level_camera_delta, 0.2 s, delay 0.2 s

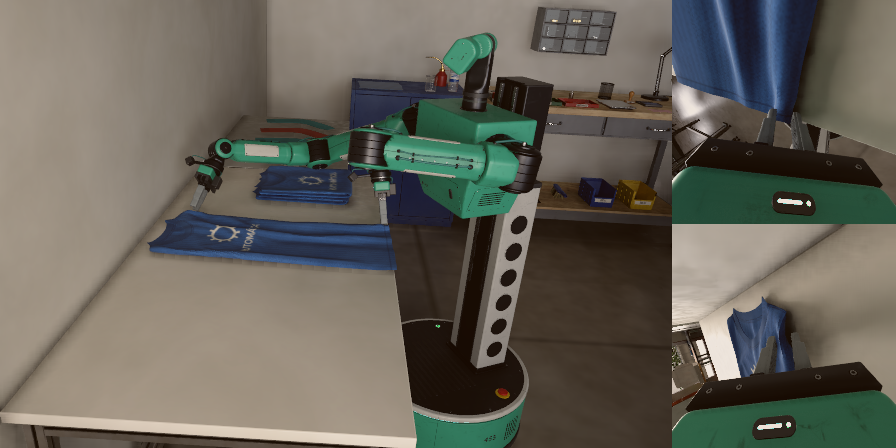R -418 693 1662, -30 71 -64, 4 68 74, 22. L 188 695 1620, 12 93 -36, 7 35 93, 22. Base. Camera 731, 2 40 91, 100 -5 0

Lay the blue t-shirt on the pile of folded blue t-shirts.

R509473532500500500500 L498470528510500500500 B500500500
